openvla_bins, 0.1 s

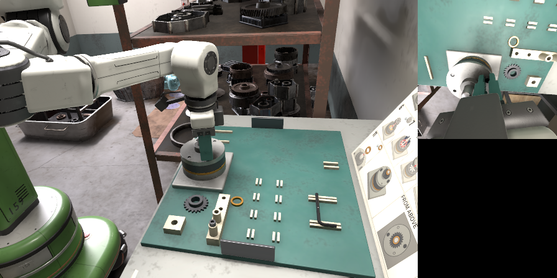R -6 33 732, 9 85 52, 5 52 -85, 11. Base. Camera 507, -8 -85 -52

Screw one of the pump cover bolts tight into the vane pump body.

128 128 128 133 166 152 0 128 128 128
